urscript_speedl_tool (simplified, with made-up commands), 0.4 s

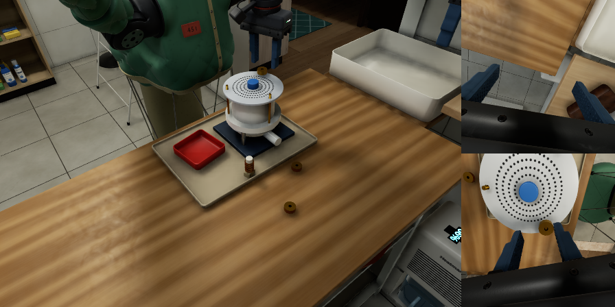R 64 407 759, 0 100 -1, -81 0 59, 46. L 409 282 614, 0 100 0, 75 0 67, 110. Camera 604, -3 69 73, 100 5 0

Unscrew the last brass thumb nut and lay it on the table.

right: speedl(in_tool([-0.014, 0.025, 0.022, 0.01, -0.01, 0.22]), a=5)
right: rq_move(148)
left: speedl(in_tool([0.000, -0.003, 0.000, 0.00, 0.00, 0.00]), a=5)
left: rq_move(0)
